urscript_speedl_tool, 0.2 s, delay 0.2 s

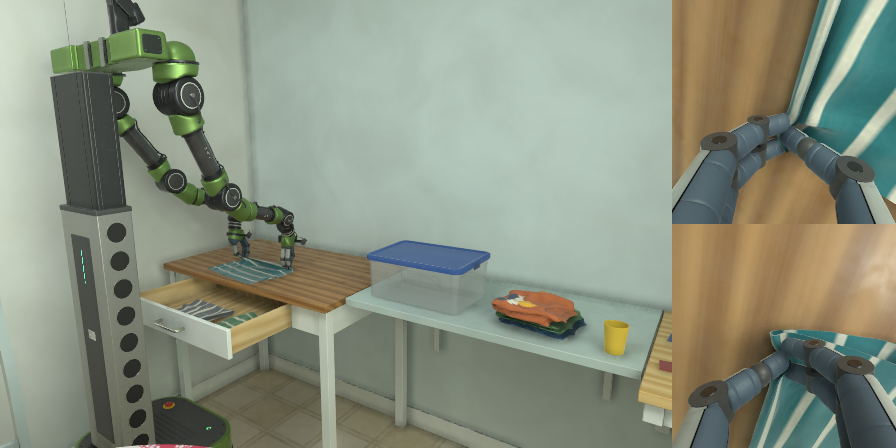R -221 597 2053, -4 100 -5, -29 -6 -96, 0, tips 0 -5 142, 12 6 146, -12 6 145. L -450 595 2234, 22 94 27, -44 34 -83, 0, tips 0 5 145, 12 -3 147, -12 -4 147. Base. Camera 1400, 0 20 98, 100 2 0

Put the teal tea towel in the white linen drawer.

speedl(in_tool([0.003, -0.026, -0.003, 0.00, 0.00, 0.00]), a=5) # right
rq_move(243) # right
set_thumb([0.000, -0.120, 0.045]) # right
set_index([0.000, 0.110, 0.035]) # right
set_middle([0.000, 0.100, 0.035]) # right
speedl(in_tool([0.000, 0.000, 0.000, 0.00, 0.00, 0.00]), a=5) # left
rq_move(255) # left
set_thumb([0.000, 0.000, 0.000]) # left
set_index([0.000, 0.000, 0.000]) # left
set_middle([0.000, 0.000, 0.000]) # left
set_base([0.000, 0.000, 0.00])
